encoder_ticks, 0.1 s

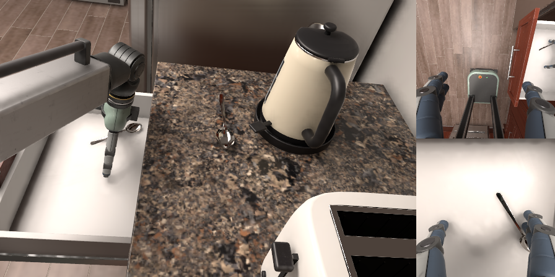R joints 25 76 208 9 -81 -30, 600 -387 791, -1 17 -98, 100 5 0, 126, tips 0 -76 145, 12 74 147, -12 74 147. L joints -20 107 142 0 -107 110, 555 -15 1101, 0 0 -100, 0 -100 0, 126, tips 0 75 145, 12 -74 147, -12 -74 147. Torso joints 673. Camera 15 -528 1435, 70 -10 -71, -2 -99 13
2334,2914,208,2149,1126,1707,126,0,-76,145,12,74,147,-12,74,147,1820,3263,142,2048,832,3300,126,0,75,145,12,-74,147,-12,-74,147,673

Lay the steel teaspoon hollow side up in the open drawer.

2325,2930,212,2149,1112,1718,126,0,-75,145,12,74,147,-12,74,147,1820,3263,142,2048,832,3300,126,0,75,145,12,-74,147,-12,-74,147,673
